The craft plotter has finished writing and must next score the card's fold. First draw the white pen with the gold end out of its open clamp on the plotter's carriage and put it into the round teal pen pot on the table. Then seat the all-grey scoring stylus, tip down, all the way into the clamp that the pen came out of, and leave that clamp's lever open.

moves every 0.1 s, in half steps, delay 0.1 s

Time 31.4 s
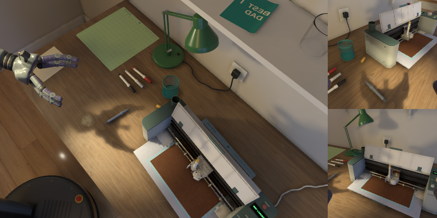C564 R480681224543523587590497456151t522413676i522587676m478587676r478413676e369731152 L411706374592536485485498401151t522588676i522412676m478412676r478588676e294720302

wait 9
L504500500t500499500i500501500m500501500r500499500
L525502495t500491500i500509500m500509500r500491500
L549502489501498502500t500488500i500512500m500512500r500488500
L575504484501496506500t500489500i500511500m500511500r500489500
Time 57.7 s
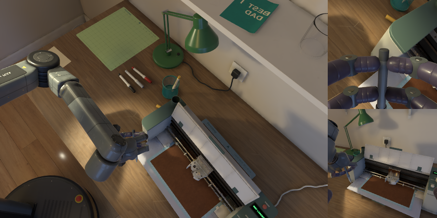C564 R480681224543523587590497456151t522413676i522587676m478587676r478413676e369731152 L475741331529576559595469494006t522514655i522488655m478487655r478513655e396695377

L582480462524522494500e568470462
L577484466522522495500e566450471
L578486471524522494500e564440471
L579486473524524494500e561434469
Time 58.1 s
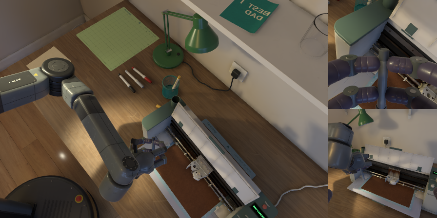C564 R480681224543523587590497456151t522413676i522587676m478587676r478413676e369731152 L497735322542561567590469471006t522514655i522488655m478487655r478513655e411690368

L580488474527524494500e559428465
L582492475530526493500e558426457
L583494477532528492500t500495498m500511494e556420449
L579498482534528491500e551422442
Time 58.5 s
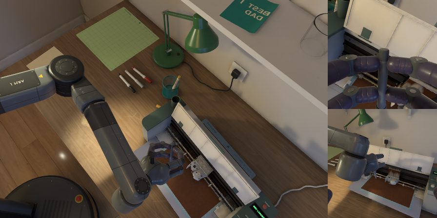C564 R480681224543523587590497456151t522413676i522587676m478587676r478413676e369731152 L515732316557543570582473450006t522514655i522488655m478487655r478513655e425675359

L575502486535528490500e546426434
L567508488540526489500e544434419
L557514491542526488500e542444406
L544520496538522490500e532464409
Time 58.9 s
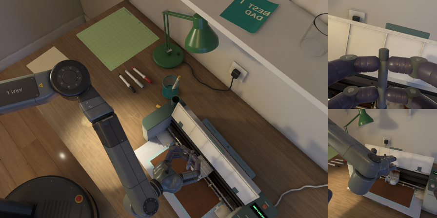C564 R480681224543523587590497456151t522413676i522587676m478587676r478413676e369731152 L532731312573518566568484428006t522513655i522488655m478487655r478513655e436659343

L524524503528514493500e521488431
L508526502516508496500e512502452
L499524503506504499500
L499516503
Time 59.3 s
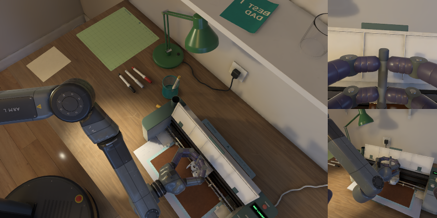C564 R481681223543523587590497456151t522413676i522587676m478587676r478413676e369731152 L539734311581500559559496419006t522513655i522488655m478487655r478513655e440655327

L501508502
hold
hold
hold
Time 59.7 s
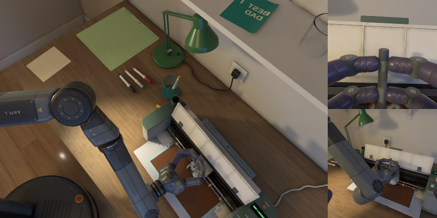C564 R480681224543523587590497456151t522413676i522587676m478587676r478413676e369731152 L539737311582499558558497418006t522513655i522488655m478487655r478513655e441656326

L499500503
L498504505
L498508505
L499510503
L500510500
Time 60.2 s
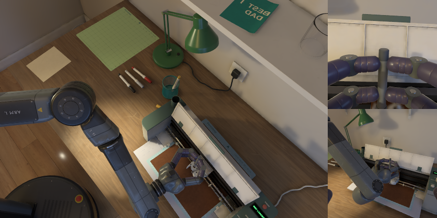C564 R480681224543523587590497456151t522413676i522587676m478587676r478413676e369731152 L539738312582499558558497418006t522513655i522488655m478487655r478513655e441657326

L499510498
L500510500
L500510500
L498510501
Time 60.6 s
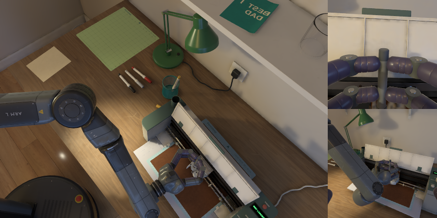C564 R480681224543523587590497456151t522413676i522587676m478587676r478413676e369731152 L539740312582499558558497418006t522513655i522488655m478487655r478513655e441659326

L498508501
L500506500e501500490
L500506500
L500508500
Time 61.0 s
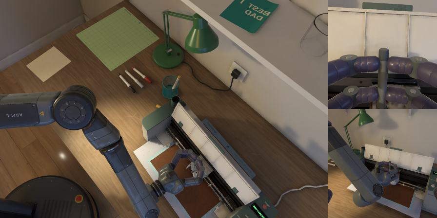C564 R480681224543523587590497456151t522413676i522587676m478587676r478413676e369730152 L539742312582499558558497418006t522513655i522488655m478487655r478513655e441660324

L500510500
L500510500
L499512498
L499516498
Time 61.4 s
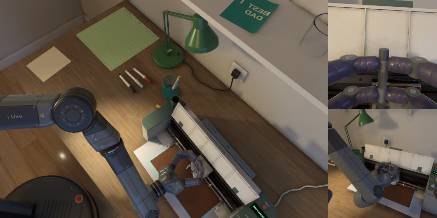C564 R480681224543523587590497456151t522413676i522587676m478587676r478413676e369730152 L539744312581499558558497419006t522514655i522488655m478487655r478513655e441661324

L500500500
hold
hold
hold
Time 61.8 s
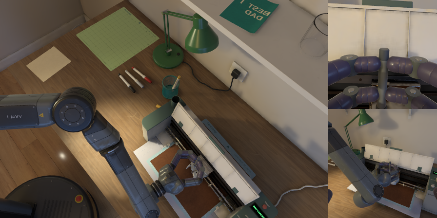C564 R480681224543523587590497456151t522413676i522587676m478587676r478413676e369730152 L539744312582499558558497418006t522514655i522488655m478487655r478513655e441661324

hold
hold
L500502500
L500506500
L498510501
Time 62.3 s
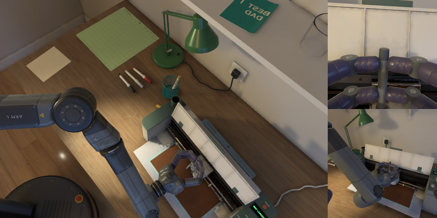C564 R480681224543523587590497456151t522413676i522587676m478587676r478413676e369730152 L539744312582499558558497418006t522514655i522488655m478487655r478513655e441661324

L497514499
L501502502
L501500502
hold
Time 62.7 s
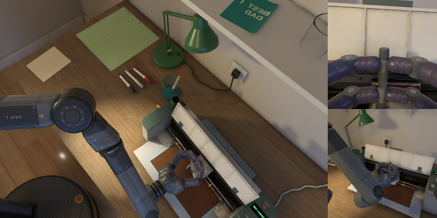C564 R480681223543522587590497456151t522413676i522587676m478587676r478413676e369730152 L539744312582499558558497418006t522514655i522488655m478487655r478513655e441661324

L499502498
hold
L500502500
hold
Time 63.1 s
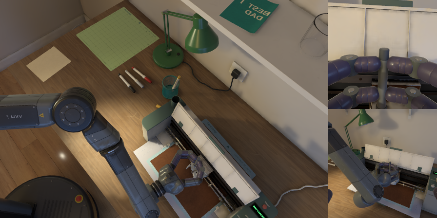C564 R480681224543522587590497456151t522413676i522587676m478587676r478413676e369730152 L539744312582499558558497418006t522514655i522489655m478487655r478513655e441661324

L500500500
L500498500
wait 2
L501502502
L501504502i500507496r500489494
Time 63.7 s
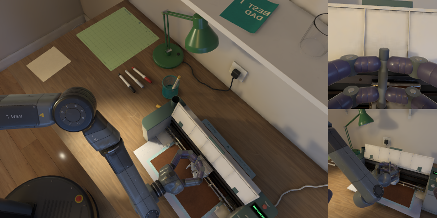C564 R480681224543523587590497456151t522413676i522587676m478587676r478413676e369730152 L539744312582499558558497418006t522514655i522489655m478487655r478513655e441661324

L500508500
L500510500
L500514500
L500500500
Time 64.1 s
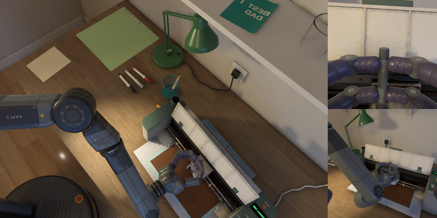C564 R480681224543522587590497456151t522413676i522587676m478587676r478413676e369730152 L539744312582499558558497418006t522514655i522488655m478487655r478513655e441661324

hold
hold
hold
hold
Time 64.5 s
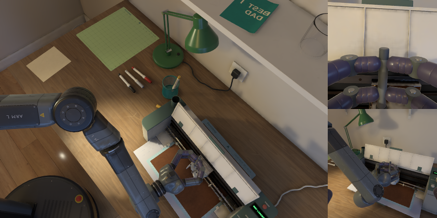C564 R481681224543523587590497456151t522413676i522587676m478587676r478413676e369730152 L539744312582499558558497418006t522514655i522489655m478487655r478513655e441661324

hold
L500496500
L500492500
L500492500
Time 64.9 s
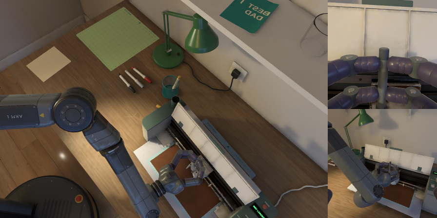C564 R480681224543523587590497456151t522413676i522587676m478587676r478413676e369730152 L539744312582499558558497418006t522514655i522489655m478487655r478513655e441661324

hold
L500498500502500499500
hold
hold
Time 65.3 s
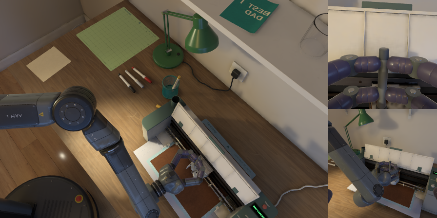C564 R480681224543523587590497456151t522413676i522587676m478587676r478413676e369730152 L539743312582498558558498418006t522514655i522489655m478487655r478513655e441660324

L501500502
hold
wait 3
L499502498
hold
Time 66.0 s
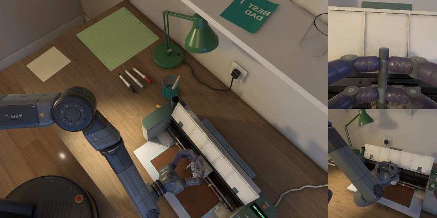C564 R480681224543523587590497456151t522413676i522587676m478587676r478413676e369730152 L539743313582498558558498418006t522514655i522489655m478487655r478513655e441660324

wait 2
L500500500
L500502500
L500506500
L500508500
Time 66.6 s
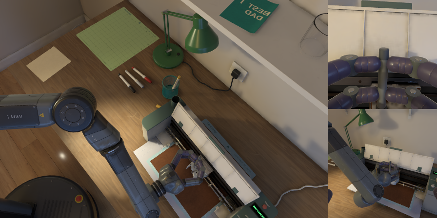C564 R480681224543523587590497456151t522413676i522587676m478587676r478413676e369730152 L539743312582498558558498418006t522514655i522489655m478487655r478513655e441661324

L500510500
L500510500
L500510500
L500510500e501504490
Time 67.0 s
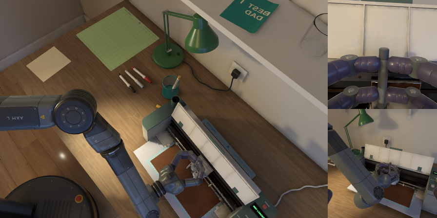C564 R480681224543523587590497456151t522413676i522587676m478587676r478413676e369730152 L539746312582498558558498418006t522514655i522489655m478487655r478513655e441662323

L498510501
L500508500t500495496i500507497
L500510500
L498508501
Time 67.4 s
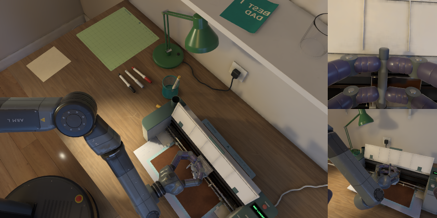C564 R480681224543523587590497456151t522413676i522587676m478587676r478413676e369730152 L539748312582498558558498418006t522513655i522488655m478487655r478513655e441664321

L498504501
hold
hold
hold
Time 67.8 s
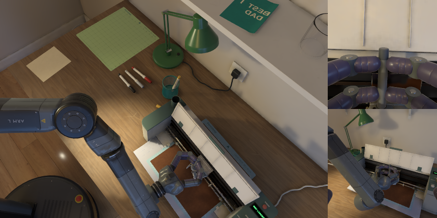C564 R480681224543523587590497456151t522413676i522587676m478587676r478413676e369730152 L539749312582498558558498418005t522513654i522488655m478487655r478513655e441665321

Lt500498499i500504498m500505497r500494497
Lt500500501i500501500m500501500r500499500
L500500500t500502500i500499500m500499500r500501500
Lt500503500i500497500m500498500r500503500
Lt500504499i500496499m500497499r500504499
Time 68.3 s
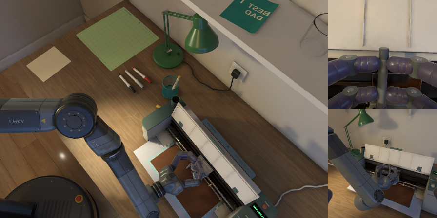C564 R480681224543523587590497456151t522413676i522587676m478587676r478413676e369730152 L539749312582498558558498418007t522514655i522488656m478486656r478514656e441665321

Lt500507500i500491500m500492500r500508500
Lt500507500i500491500m500491500r500508500
Lt500505501i500493501m500493501
hold
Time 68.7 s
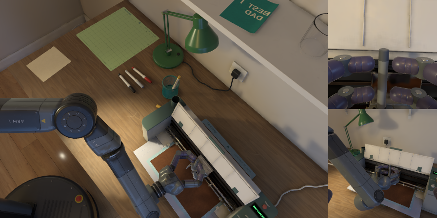C564 R480681224543523587590497456151t522413676i522587676m478587676r478413676e369730152 L539749312582498558558498418019t522520655i522481655m478481655r478520655e441665321

Lt500501501
Li500499500
hold
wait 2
L485496490t500508500i500492500m500492500r500509500
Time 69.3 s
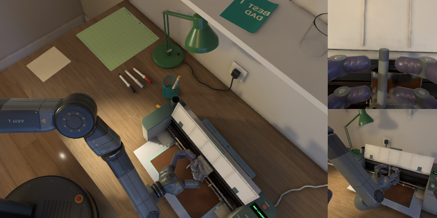C564 R480681224543523587590497456151t522413676i522587676m478587676r478413676e369730152 L539749312582498558558498418028t522524656i522476656m478476656r478524655e441665321

L470492478498500501500t500512506i500483512m500483512r500517512
L464482467497502504500t500518517i500477520m500477520r500523520
L461472462496504509500t500522518i500481515m500481515r500519515
L468454458492506518500i500486508m500486508r500514509
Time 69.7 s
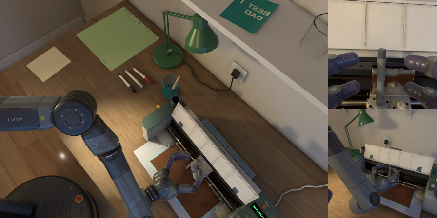C564 R480681224543522587590497457151t522413676i522587676m478587676r478413676e369730152 L533746307583501556556498417066t522540668i522455672m478455672r478545671e441661322

L478440460488508525500r500507503
L484432459485510527500
L486432458486510528500t500502500
L487430455486510528500
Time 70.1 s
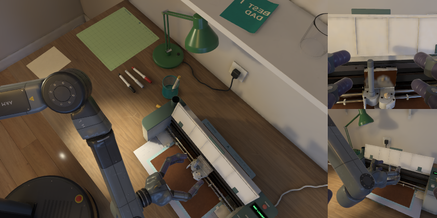C564 R480681224543522587590497457151t522413676i522587676m478587676r478413676e369730152 L527734297584522549551500414088t522553676i522446676m478446676r478554676e439645330

L488432457484510529500
L486432458484512529500t500501500e470440541
L487434459486512528500
L490442465488510525500
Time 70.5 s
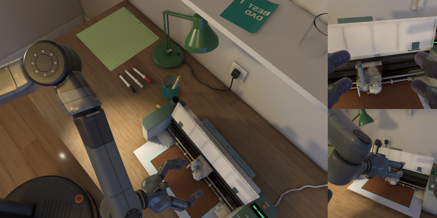C564 R480681224543522587590497457151t522413676i522587676m478587676r478413676e369730152 L524720287581544539543501410089t522554676i522446676m478445676r478554676e434631339

L493454472488508520500
L496468480492504514500
L499480489496502509500
L500492496497502504500
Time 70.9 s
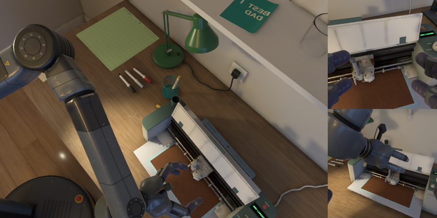C564 R480681224543522587590497456151t522413676i522587676m478587676r478413676e369730152 L522711281576557532538501408090t522555676i522446676m478445676r478554676e429625344

hold
L500500500
hold
hold
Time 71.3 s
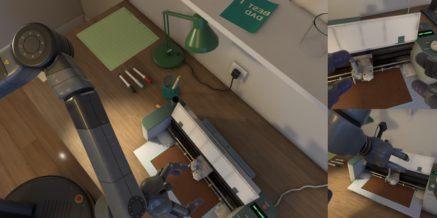C564 R480681224543523587590497456151t522413676i522587676m478587676r478413676e369730152 L522711281576558531538500407090t522555676i522446676m478445676r478554676e429625345

hold
hold
hold
hold
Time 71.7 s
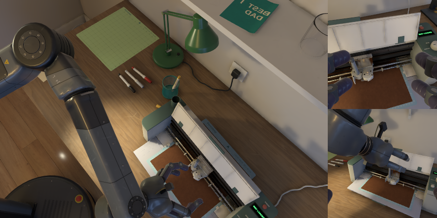C564 R480681224543523587590497456151t522413676i522587676m478587676r478413676e369730152 L522711281576558531538500407090t522555676i522446676m478445676r478554676e429625345

hold
hold
hold
hold
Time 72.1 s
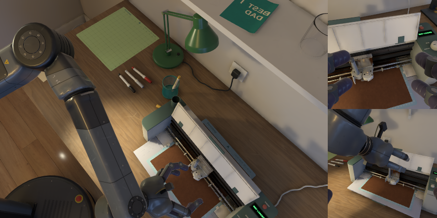C564 R480681224543523587590497456151t522413676i522587676m478587676r478413676e369730152 L522711281576558531538500407090t522555676i522446676m478445676r478554676e429625345

done
